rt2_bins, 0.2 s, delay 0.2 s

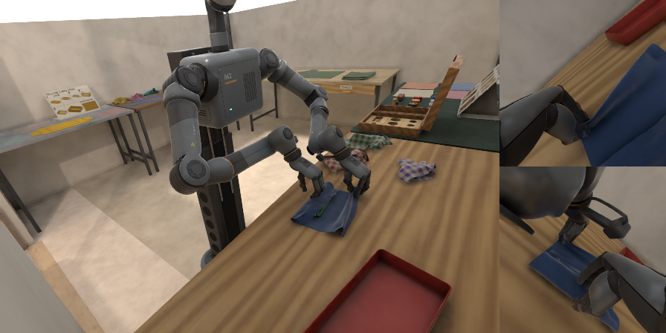R 413 -17 853, -2 1 -100, 100 2 -2, 26, tips 16 25 124, 25 68 125, 6 68 124, -14 68 121. L 544 80 826, 5 -1 -100, -99 9 -5, 0, tips 16 -36 124, 24 -50 125, 6 -49 124, -13 -47 121. Base. Camera 749 -716 1379, -58 66 -47, 78 61 -11

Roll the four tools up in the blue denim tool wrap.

0 117 114 126 127 122 128 187 128 128 128 128 128 128 128 128 128 128 128 128 128 128 128 128 128 128 255 128 128 128 128 128 128 128 128 128 128 128 128 128 128 128
